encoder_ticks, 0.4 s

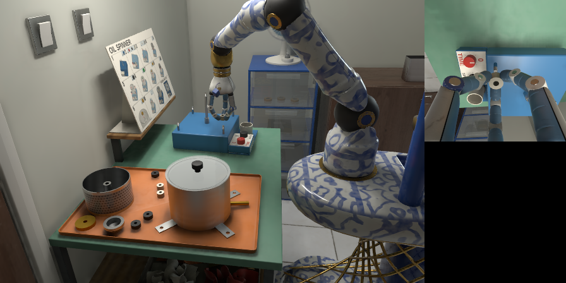R joints -17 34 -60 103 33 63 -20, 458 -202 147, 0 0 -100, 83 -56 0, 16, tips 0 -15 146, 14 8 146, -14 9 146. Torso joints 451. Base. Camera 280 899 594, 18 -88 -44, -98 -18 -4
1849,2438,1366,3216,2427,2761,1821,16,0,-15,146,14,8,146,-14,9,146,451,0,0,2048

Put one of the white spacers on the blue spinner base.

1870,2461,1393,3238,2453,2721,1805,1,0,-5,142,0,0,138,-3,3,140,451,0,0,2048
